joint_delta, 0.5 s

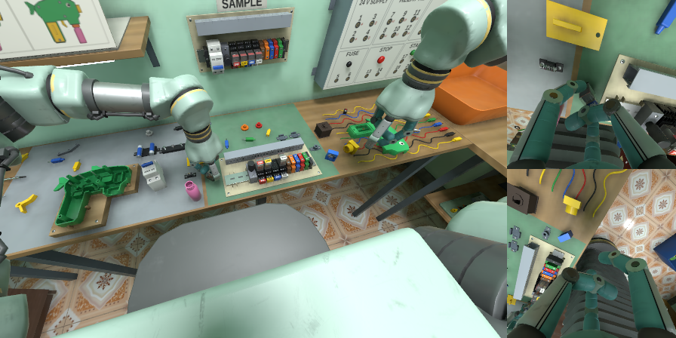R joints 123 81 -103 126 -121 129 0, 326 -400 149, 0 0 -100, -100 0 0, 30, tips 0 27 106, 18 11 146, -18 10 146. L joints 100 17 -103 110 -112 92 18, 421 22 32, -1 0 -100, 70 -71 0, 29, tips 0 -28 106, 19 -7 150, -19 -7 150. Torso joints 250. Base. Head -15 55. Camera 94 -21 475, 56 -15 -82, -26 -97 0

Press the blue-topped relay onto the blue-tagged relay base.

R500500500500500501500500t500500499i501500500m500500500 L530499518496528521484485t500500499i484503494m515503495 B500500500 E500500
